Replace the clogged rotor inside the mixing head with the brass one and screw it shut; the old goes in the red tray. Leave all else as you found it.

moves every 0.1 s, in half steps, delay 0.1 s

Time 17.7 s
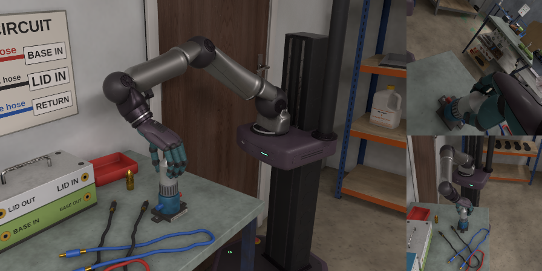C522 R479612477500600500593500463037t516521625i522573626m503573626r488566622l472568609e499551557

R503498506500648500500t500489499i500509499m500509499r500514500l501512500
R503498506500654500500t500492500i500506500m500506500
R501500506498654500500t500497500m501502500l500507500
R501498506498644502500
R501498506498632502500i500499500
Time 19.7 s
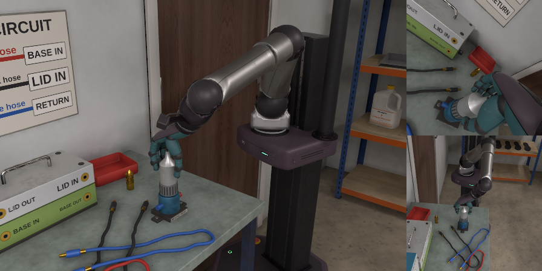C522 R479612476500600499432501573050t515514624i521579626m504579625r487579622l472582610e557543525

R506498503502496500500t500497500i500497500m500499500l500497499
R506498503500444500500t501509498i499493498m500498499r500497500l500496500
R506498503500400500500t502523494i499488496m500495497
R504498501500372500500t503534489i499482494m500492497
R504498503502358500500t502532490
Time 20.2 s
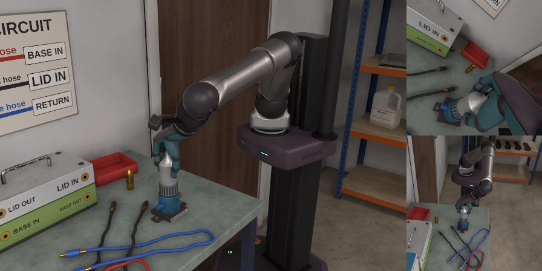C522 R479612476500600499431501572036t516521624i521572625m504572625r488568622l472570609e557543525

R505498505500350500500t502532490i499480495m501490498r500498500l500498500
R505498505500348502500
R505498505500354502500
R505500505498366502500t501531489
R505500505498378502500t500530490
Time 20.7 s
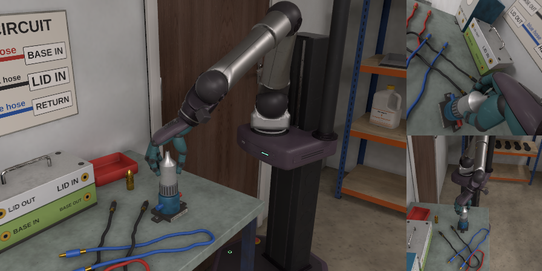C522 R480612476502600500402502483034t517523624i522572626m504572625r488566622l472568609e558525547

R503500506498388502500
R503500506498394502500t500528491
R501500506498398502500
R501500506498394502500t500526492i498481495m501490497
R501500506498386500500
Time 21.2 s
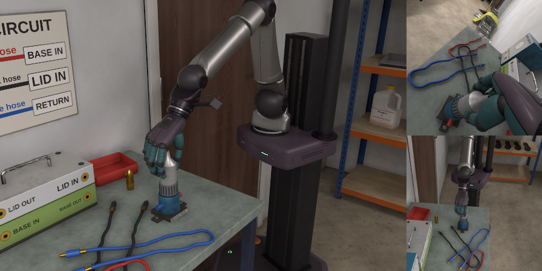C522 R480612476501600501441501419034t516523624i522572626m504572625r488565622l472568609e541521563

R499498506498376498500t500525492
R499498506496366499500i499481495
R499498506496356499500
R499498504496352499500t501527492
R497498504498350498500
